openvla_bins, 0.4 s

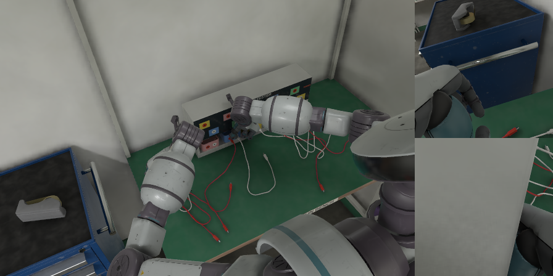R 138 1 1554, -39 59 71, 86 -4 51, 9, tips 24 37 133, 26 78 135, 9 55 84. L -162 127 1315, 4 42 91, 85 -49 19, 7, tips 24 -39 133, 26 -78 136, 9 -54 93. Base. Camera 1190, -8 -68 -73

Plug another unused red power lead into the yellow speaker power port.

143 112 95 130 127 121 16 128 131 128 128 126 128 128 127 134 121 160 178 125 112 114 15 128 128 128 128 128 128 128 128 128 128 128 128
